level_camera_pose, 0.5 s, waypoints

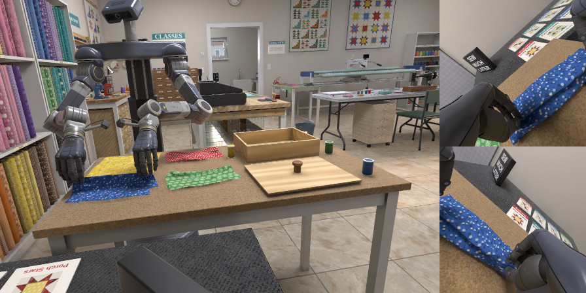R -472 314 783, 4 99 -17, 26 -17 -95, 0, tips 15 38 123, 21 51 126, 4 51 125, -13 47 122, -28 49 109. L -275 313 815, 1 98 -17, -6 17 98, 0, tips 15 -43 123, 21 -55 125, 4 -54 124, -12 -50 121, -27 -52 109. Base. Camera 360, -1 28 96, 100 5 0
R382579446504599483526483405000t500500500i500500500m500500500r500500500l500500500 L431578454501598483494517598000t500500500i500500500m500500500r500500500l500500500 B500500500

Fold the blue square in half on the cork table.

R381583451504599484526483405000t502507498i499494498m500499500 L430583460501599483494517598000t501495498i500504499
